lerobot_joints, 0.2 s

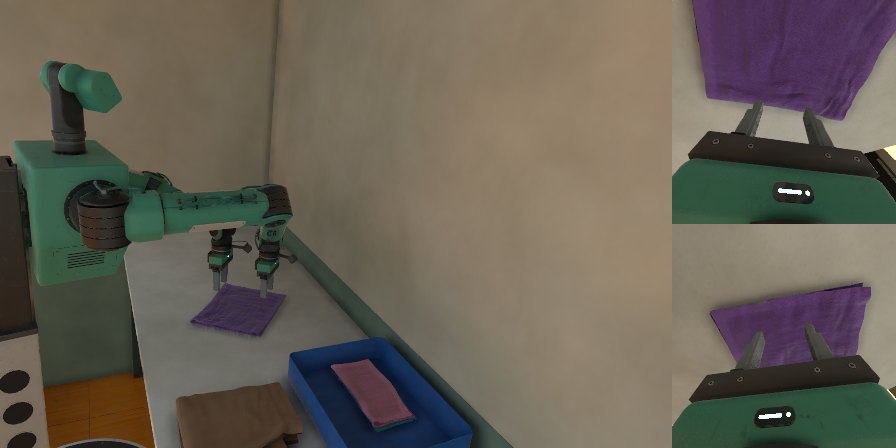R joints 92 7 -126 73 -76 57 109, 640 -17 94, -1 0 -100, -75 -67 1, 60. L joints 67 32 -91 103 68 -82 26, 520 103 94, -1 0 -100, -72 -69 1, 60. Torso joints 742. Base. Camera -173 -1333 889, 61 73 -32, 79 -61 11
{"right_j1.pos": 92.2, "right_j2.pos": 6.6, "right_j3.pos": -126.4, "right_j4.pos": 72.9, "right_j5.pos": -75.5, "right_j6.pos": 56.7, "right_j7.pos": 109.4, "right_grip.pos": 55, "left_j1.pos": 67.0, "left_j2.pos": 32.2, "left_j3.pos": -91.0, "left_j4.pos": 103.3, "left_j5.pos": 68.1, "left_j6.pos": -81.8, "left_j7.pos": 26.4, "left_grip.pos": 54, "t1.pos": 741.8, "forward.pos": 0.0, "left.pos": 0.0, "turn_left.pos": 0.0}

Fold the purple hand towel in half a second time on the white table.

{"right_j1.pos": 90.9, "right_j2.pos": 6.2, "right_j3.pos": -126.5, "right_j4.pos": 71.1, "right_j5.pos": -75.6, "right_j6.pos": 56.5, "right_j7.pos": 108.4, "right_grip.pos": 55, "left_j1.pos": 66.3, "left_j2.pos": 32.9, "left_j3.pos": -91.3, "left_j4.pos": 102.4, "left_j5.pos": 67.6, "left_j6.pos": -80.7, "left_j7.pos": 24.6, "left_grip.pos": 54, "t1.pos": 741.7, "forward.pos": 0.1, "left.pos": -0.1, "turn_left.pos": 0.0}
